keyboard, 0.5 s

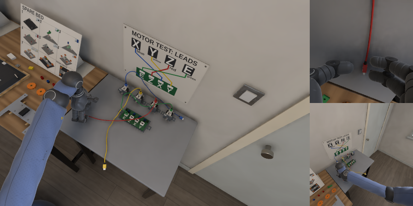R -250 816 431, 0 100 -1, -12 -1 -99, 30, tips 0 -27 158, 15 25 160, -15 25 160. Base. Camera 838, 12 83 54, 99 -15 0

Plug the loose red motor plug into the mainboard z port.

> d3 f18 s4 q9 x11 thumb 0 4 -1 index 0 -5 -1 middle 0 -6 -2
